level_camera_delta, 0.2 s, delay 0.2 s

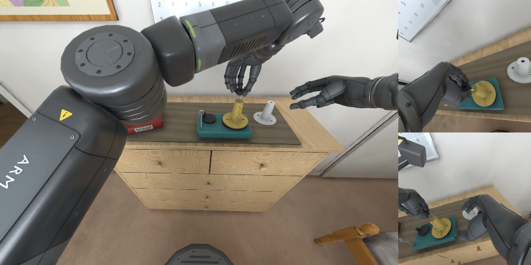R 280 200 344, -67 65 37, 48 0 88, 56, tips 15 11 124, 24 82 125, 6 82 125, -10 40 66, -21 39 60. L 142 207 420, 0 100 0, 33 0 -94, 21, tips 15 -29 124, 21 -64 125, 4 -66 125, -13 -59 122, -28 -61 109. Base. Camera 397, 0 69 72, 100 1 0

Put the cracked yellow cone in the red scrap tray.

R500500501500500500501t500500500i500500500m500500500r500501500l500500500 L422486512513514504485t500491498i499506499m500504499r500499500
